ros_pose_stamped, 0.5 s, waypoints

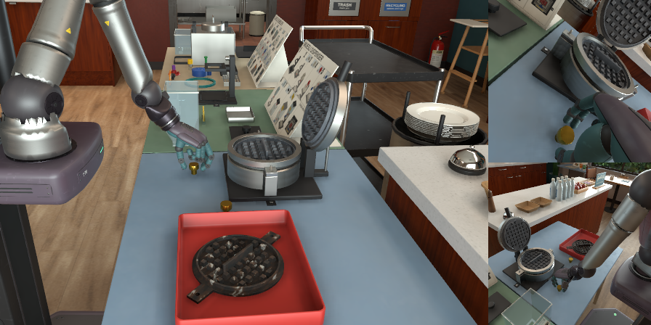R 353 255 29, 0 0 -100, 100 1 0, 37, tips 15 21 125, 23 73 126, 6 73 126, -10 41 66, -21 39 60. Base. Camera 468 -865 581, 2 90 -44, 100 -1 2
pose: {position: {x: 0.3533, y: 0.2550, z: 0.0285}, orientation: {x: -0.704, y: -0.711, z: -0.001, w: 0.002}}
gripper: {position: 0.0374}
thumb: {thumb_x: 0.0147, thumb_y: 0.0208, thumb_z: 0.1246}
index: {index_x: 0.0233, index_y: 0.0733, index_z: 0.1258}
middle: {middle_x: 0.0063, middle_y: 0.0730, middle_z: 0.1257}
ring: {ring_x: -0.0100, ring_y: 0.0406, ring_z: 0.0658}
little: {little_x: -0.0215, little_y: 0.0395, little_z: 0.0596}
base: {forward: 0.0000, left: 0.0000, turn_left: 0.000}

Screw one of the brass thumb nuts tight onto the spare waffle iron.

pose: {position: {x: 0.3534, y: 0.2551, z: 0.0283}, orientation: {x: -0.704, y: -0.710, z: 0.002, w: 0.000}}
gripper: {position: 0.0075}
thumb: {thumb_x: 0.0148, thumb_y: 0.0289, thumb_z: 0.1242}
index: {index_x: 0.0234, index_y: 0.0618, index_z: 0.1255}
middle: {middle_x: 0.0063, middle_y: 0.0606, middle_z: 0.1253}
little: {little_x: -0.0212, little_y: 0.0395, little_z: 0.0598}
base: {forward: 0.0008, left: -0.0003, turn_left: 0.000}
